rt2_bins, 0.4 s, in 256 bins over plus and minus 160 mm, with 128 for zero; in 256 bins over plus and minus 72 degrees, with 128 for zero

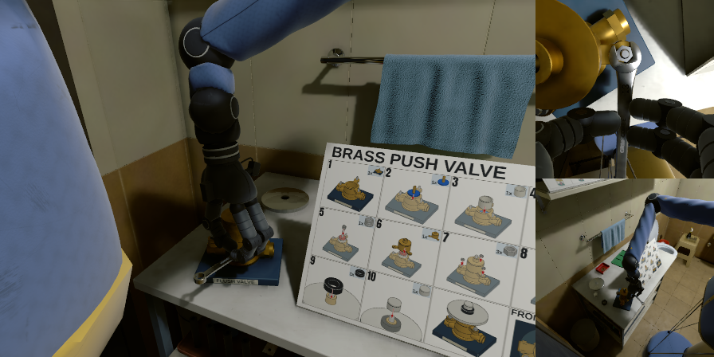R 529 -19 887, -7 -11 -99, -33 -94 12, 6, tips 0 -15 159, 15 13 161, -15 13 161. Camera 69 -281 1276, 84 36 -42, 37 -93 -4

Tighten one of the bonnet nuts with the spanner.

0 130 134 128 127 129 115 255 128 128 128 128 128 128 128 128 128
